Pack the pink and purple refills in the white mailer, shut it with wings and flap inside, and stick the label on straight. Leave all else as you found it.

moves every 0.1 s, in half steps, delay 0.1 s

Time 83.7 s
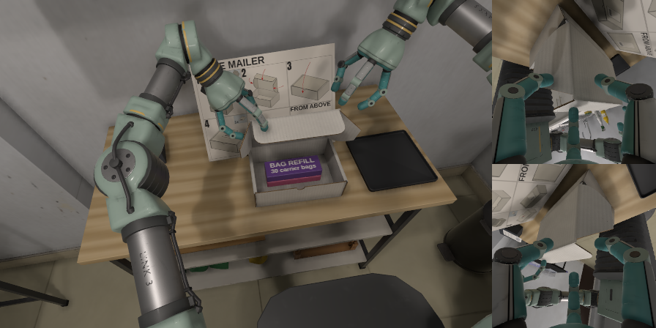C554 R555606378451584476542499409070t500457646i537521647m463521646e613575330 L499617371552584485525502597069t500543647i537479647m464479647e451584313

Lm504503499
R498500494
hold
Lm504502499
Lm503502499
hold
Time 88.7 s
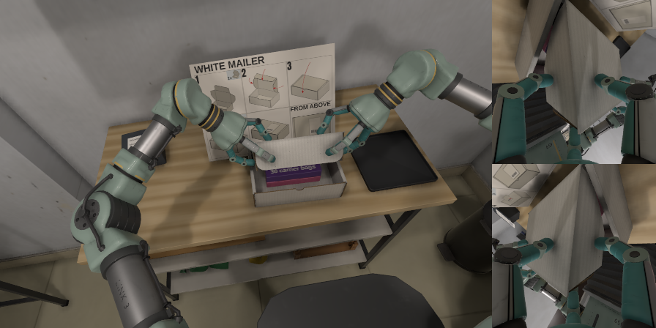C554 R549633363435574486549527417070t500457646i538521647m461520647e638603325 L504633360567575497533473590070t500543647i537478646m461480646e429608303

R501524476534500494500 L501522476533500512500i500501501e473528475
R503522478532502492500m504500499 L501520478529498512500e477520479
R503516480528506490500i499500499e521492487 L501516480523492515500m504500500
R505512482523512487500m504500500 L499514482519488517500m504500499
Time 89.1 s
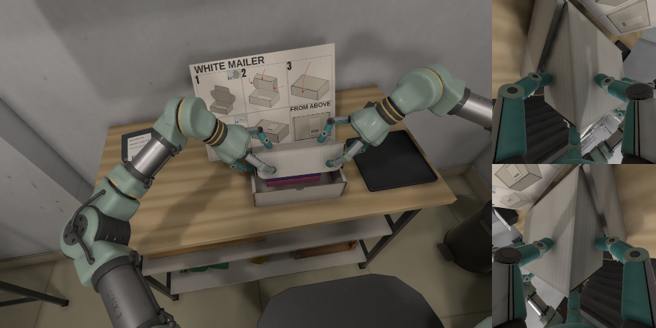C554 R549637360438578500550539422071t500457646i538521647m462521646e643603322 L504637357561579511535461585071t500543647i539478647m462480647e424611299

R505508484519516483500t500500501 L499510484515484519500
R505510486517518481500i500501500 L497510484515484521500i498501499m504500499
R503510486517518481500 L497510486513482521500i499500499
R503508488517518481500t500502500 L497508486513482521500
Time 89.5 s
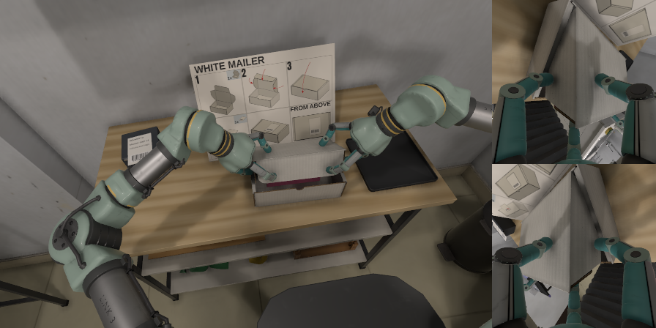C554 R550639359446583514546543422071t500456647i537521646m463522647e645600321 L503639355550583523532458585069t500543647i537479647m463478647e422609297

R503508486517516483500 L497508486513482521500
R503508488515516483500 L497508486511484519500
R505508488513516483500t500502499 L497508486511486519500
R503506490511512487500t500503499 L499506490509488514500
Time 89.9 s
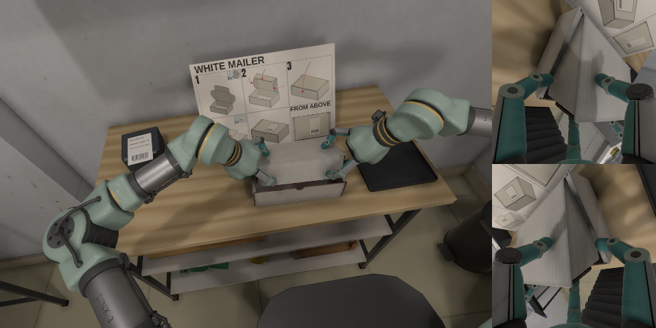C554 R551641357456586526543545422071t500456647i537522646m463522647e643596321 L502641353538586533528455585070t500544647i537479646m464478647e422606297

Rm502498499
L500500496502496504500m502501500
hold
Lt500498500m502502500
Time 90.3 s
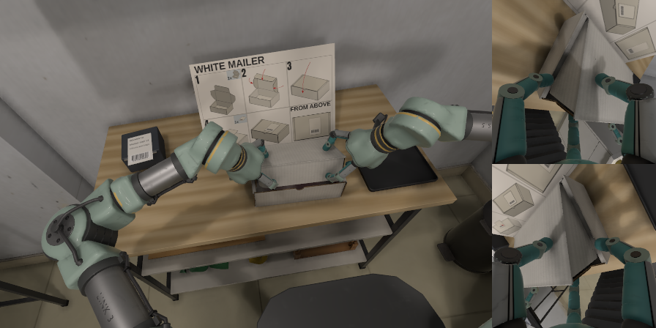C554 R551641357460587530542546422070t500456647i537522646m463522646e643595322 L502641352534587536527454585070t500544647i537479646m464478647e423605297

Rm502498500
R500500498500500498500 L502500498500500502500m502502500
R500502496504502492500t500503499 L502502496503498510500
R500504494507504484500 L504504494503498518500
R497506490511506475500 L506506492505496526500m501502499
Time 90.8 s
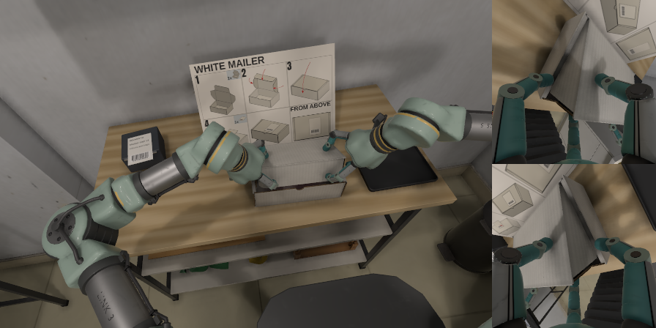C554 R551642356463588531543546422070t500457646i537522646m463522646e641594323 L502642352530588537529455584070t500543647i537479646m463478647e424604298

R497508488510506471500t500503500 L505508490506496530500
R497508486504504470500 L505508490502496530500
R497506486498502470500 L505506488494498528500
R497502484488500473500 L505502486483498525500
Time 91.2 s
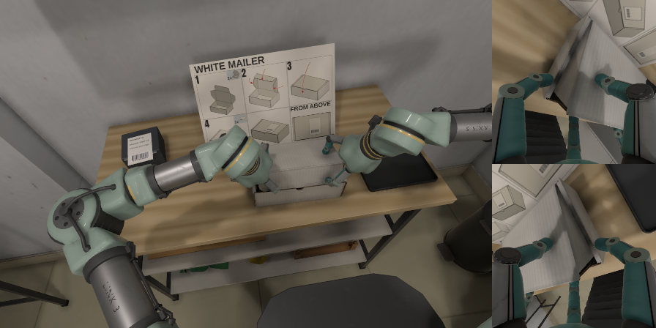C554 R551643355478591535548541423070t500457646i537522646m463522646e634588326 L502643351515591539534459584070t500543647i537479646m463478646e429598302

R497500482483500475500t500504500 L505500484477500521500t500498499m501502500
R497500480477500477500m501499500 L507500482473500519500
R499500482475498477500m499501500 L505500482471502518500m499499500
R499502484475498479500m498501500 L505500484471502516500t500499500m499499501
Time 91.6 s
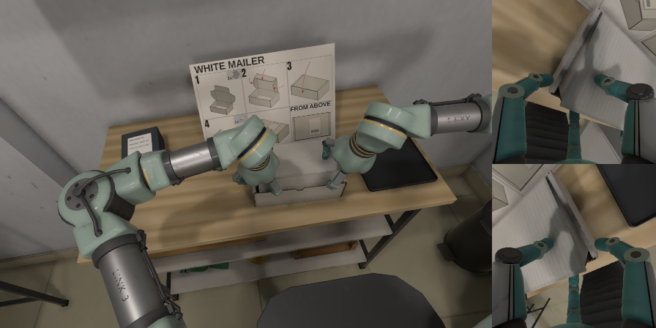C554 R551644352491596525553526419068t500458647i537522646m465520646e626583328 L503644348504597526538475589068t500542646i537479646m464480646e436592307

R499504486473498479500t500502500 L503502488471502514500
R497506490471500484500 L504504492470500510500
R498508494469500486500t500502500 L502508496468500508500t500501500
R498510498469500488500 L502510498468500506500
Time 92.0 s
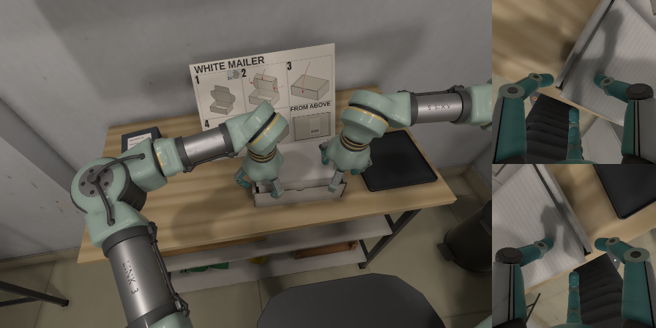C554 R551645350500600510555508417069t500458647i537522646m463521646e620581330 L503645346498600509539493592069t500542646i537479646m463479647e442589310

R498512500469500490500 L502512500468500506500
R498514500475500491500t500501499 L502512502474500503500
R500514498482500493500 L500512500482500503500t500501501
R500510498 L500508500490500501500
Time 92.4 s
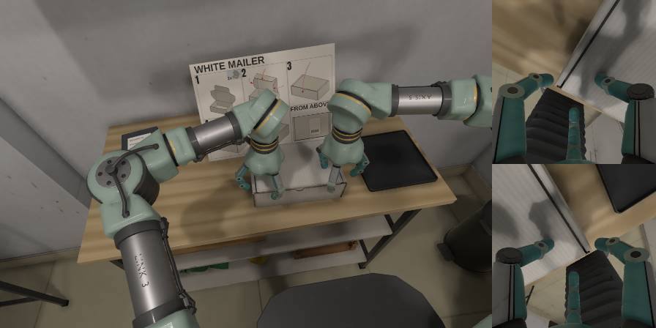C554 R551647350506600494555492417069t500458646i537522646m463521646e615582332 L503647346495600493540508591069t500543646i537479646m463479647e447589312

hold
Rt500500501
Rt500499501
hold
hold
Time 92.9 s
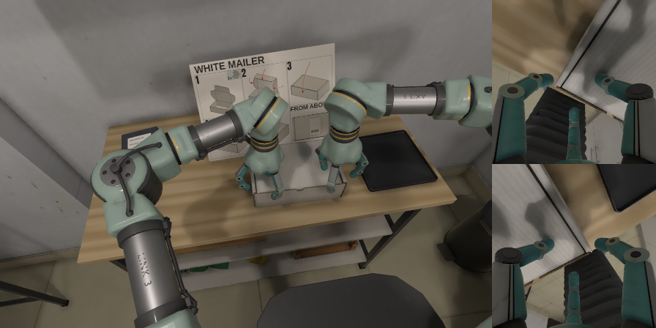C554 R551648350506600493555491417069t500459646i537522646m463521646e614582332 L503648346495600492540510591070t500543647i537479646m463479647e447589313

R506476498t500504500i496498500m504498500 L492474496t500491500i493504500m508504500
R512450497498502500500 L480450495502498500500t500488500i490506500m511506500
R518432507498510506500t500505500i496498500m504498500 L448438497512494497500t500487500i490506500m511506500
R523432513497518512500t500505500i496497500m504498500 L416448497522486495500t500487500i490506500m511506500
R527450523495526516500t500505500i496497500m504498500 L388470500532482490500t500496499i496502499m504502499
